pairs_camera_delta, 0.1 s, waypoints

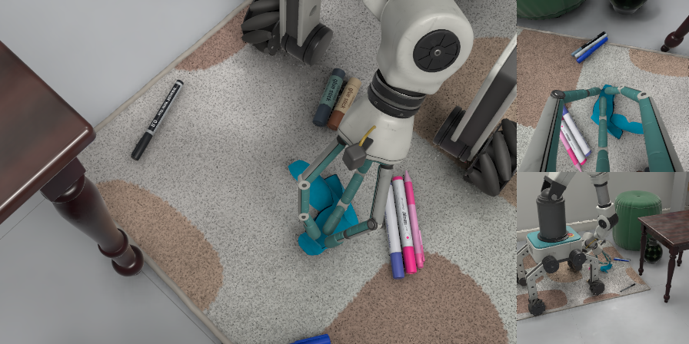R 85 77 878, -30 75 59, -50 -65 57, 11, tips 0 -12 199, 10 5 200, -11 6 200. Base. Camera 916, -2 -36 -93

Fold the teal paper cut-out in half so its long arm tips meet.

position x=+0 y=+0 z=+1 rotation rx=-0.2 ry=-0.1 rz=+0.1 grip=+1 thumb thumb_x=+0 thumb_y=+0 thumb_z=+0 index index_x=+0 index_y=+0 index_z=+0 middle middle_x=-1 middle_y=+0 middle_z=+0 | base forward=+0 left=+0 turn_left=+0.0
